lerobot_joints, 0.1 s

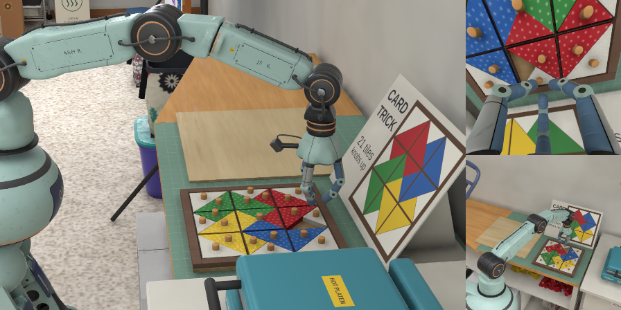R joints 19 63 42 2 70 -67, 648 -229 67, 0 0 -100, 68 73 0, 22, tips 0 -19 146, 17 9 146, -16 9 146. Torso joints 307. Base. Camera 249 -1655 842, 14 90 -42, 99 -14 2
{"j1.pos": 19.2, "j2.pos": 62.6, "j3.pos": 42.4, "j4.pos": 1.8, "j5.pos": 69.6, "j6.pos": -67.0, "grip.pos": 15, "thumb_x.pos": 0.0, "thumb_y.pos": -19.4, "thumb_z.pos": 146.4, "index_x.pos": 16.8, "index_y.pos": 8.8, "index_z.pos": 146.3, "middle_x.pos": -16.0, "middle_y.pos": 8.8, "middle_z.pos": 146.1, "t1.pos": 307.0, "forward.pos": 0.0, "left.pos": 0.0, "turn_left.pos": 0.0}

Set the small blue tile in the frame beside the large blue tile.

{"j1.pos": 16.5, "j2.pos": 56.9, "j3.pos": 52.5, "j4.pos": 2.4, "j5.pos": 63.5, "j6.pos": -64.7, "grip.pos": 16, "thumb_x.pos": 0.0, "thumb_y.pos": -19.7, "thumb_z.pos": 146.4, "index_x.pos": 16.8, "index_y.pos": 9.5, "index_z.pos": 146.3, "middle_x.pos": -17.1, "middle_y.pos": 9.4, "middle_z.pos": 146.1, "t1.pos": 307.0, "forward.pos": 0.0, "left.pos": 0.0, "turn_left.pos": 0.0}
